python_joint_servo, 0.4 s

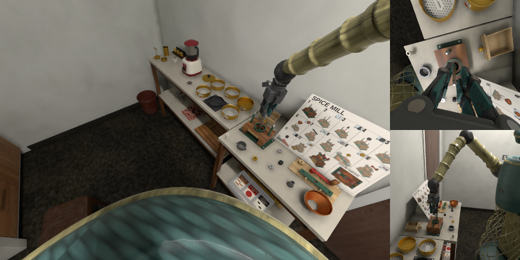R joints 130 0 20 90 -22 -43 -2, 810 -51 185, 1 0 -100, 52 -85 0, 19. Torso joints 735. Camera 120 33 729, 58 28 -77, 44 -90 0
arm.servo_j([2.268, 0.005, 0.342, 1.575, -0.388, -0.755, -0.038])
arm.gripper.move(0.019)
torso.move(0.735)

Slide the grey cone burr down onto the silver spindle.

arm.servo_j([2.350, 0.042, 0.334, 1.662, -0.388, -0.756, -0.049])
arm.gripper.move(0.043)
